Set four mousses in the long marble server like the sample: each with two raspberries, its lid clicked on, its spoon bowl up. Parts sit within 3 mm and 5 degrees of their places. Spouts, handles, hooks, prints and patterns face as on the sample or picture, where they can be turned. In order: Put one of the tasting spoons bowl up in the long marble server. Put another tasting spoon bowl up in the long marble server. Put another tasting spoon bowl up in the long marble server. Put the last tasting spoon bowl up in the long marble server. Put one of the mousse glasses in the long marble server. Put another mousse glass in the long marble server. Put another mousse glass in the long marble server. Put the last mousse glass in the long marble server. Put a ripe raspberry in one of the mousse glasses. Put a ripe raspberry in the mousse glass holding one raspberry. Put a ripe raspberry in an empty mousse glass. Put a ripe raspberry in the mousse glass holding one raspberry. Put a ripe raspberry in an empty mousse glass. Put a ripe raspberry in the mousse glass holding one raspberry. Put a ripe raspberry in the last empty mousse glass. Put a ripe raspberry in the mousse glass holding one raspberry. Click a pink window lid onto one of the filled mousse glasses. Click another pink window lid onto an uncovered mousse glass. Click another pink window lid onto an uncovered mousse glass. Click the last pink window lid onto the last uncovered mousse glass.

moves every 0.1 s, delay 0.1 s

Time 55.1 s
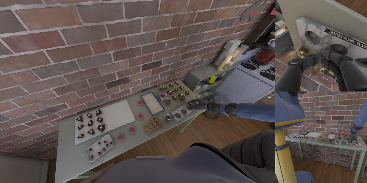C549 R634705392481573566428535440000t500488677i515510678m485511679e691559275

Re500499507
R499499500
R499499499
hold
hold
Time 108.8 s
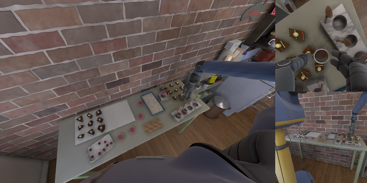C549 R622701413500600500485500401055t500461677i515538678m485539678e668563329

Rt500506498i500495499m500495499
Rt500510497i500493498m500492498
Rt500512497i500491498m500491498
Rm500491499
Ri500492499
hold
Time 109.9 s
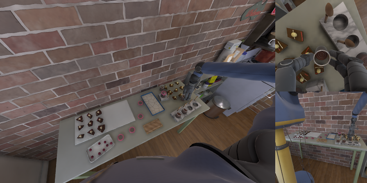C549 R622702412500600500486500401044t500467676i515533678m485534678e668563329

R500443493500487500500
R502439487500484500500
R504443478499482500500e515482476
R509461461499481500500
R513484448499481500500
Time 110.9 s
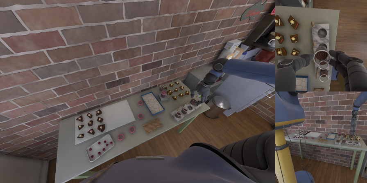C549 R630681385500600500545500411044t500467676i515533678m485534678e684556301

R499522496500497500500
R500510496500499500500
hold
hold
R499498499
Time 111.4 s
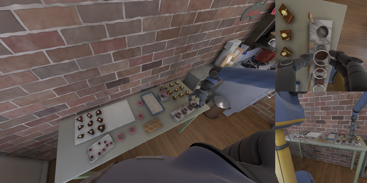C549 R630693383500600500552500414044t500467676i515533678m485534678e683558302

hold
hold
hold
hold
hold
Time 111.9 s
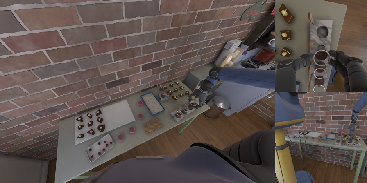C549 R630693383500600500552500414044t500467676i515533678m485534678e683558302

R498503499500500499500
R497509500499500498500e495500513
R498511500499500498500
R499510500
R499511498
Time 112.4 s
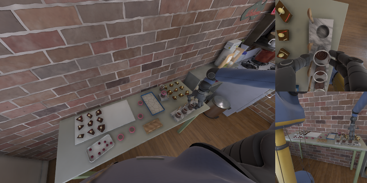C549 R630698383502600498552498414044t500467676i515533678m485534678e682558306

R499509498
hold
R499499499
hold
hold
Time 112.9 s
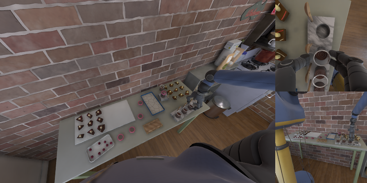C549 R630701383502600499552498414044t500467676i515533678m485534678e681559308

R499499499500499500500t500508498i500493498m500493498
Rt500503500i500498500m500498500
Rt500499500i500501500m500501500
R499496499t500498500i500502500m500502500
R498485500t500497500i500503500m500503500
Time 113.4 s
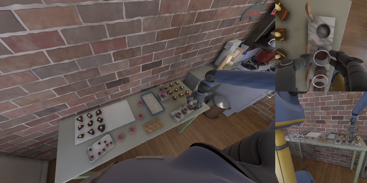C549 R630701383502600499552498415046t500465676i515534678m485535678e681559308

R495471503500499500500t500496500i500504500m500504500
R486461512501495500500t500488500i500512500m500511500
R475459524501490501500t500488500
R465470535501488501500i500509500m500508500e484493534
R460484543501487500500i500504500
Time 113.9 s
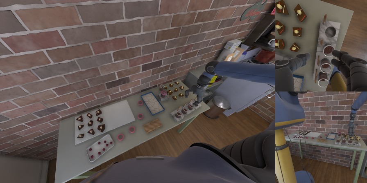C549 R622685392501600501561500421069t500453676i515545678m485545678e680557309

R458494545501487500500
R457497545502487501500
R457497544502487501500
R458497542502488500500e466498544
R457497544503488500500
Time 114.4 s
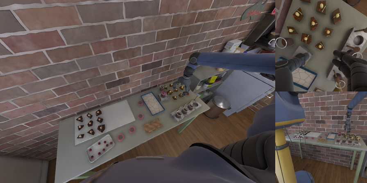C549 R599683416499600502579502438073t500451676i515547678m485547678e665556334

R458498544503488500500
R458500543503487501500
R459502543503487501500
R463510538503488500500e460506534
R468519531503490500500
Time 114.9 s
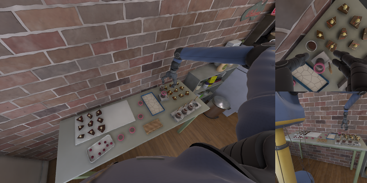C549 R576685440497600506591505459073t500451676i515547678m485547678e645557356

R480521520502493500500
R490518509502496500500
R497510501
R500502499
hold
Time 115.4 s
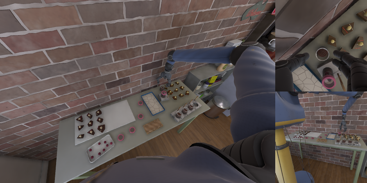C549 R568694448497600507595505468073t500451676i515547678m485547678e633561364

R499499498500500500500
R499499499
hold
hold
hold
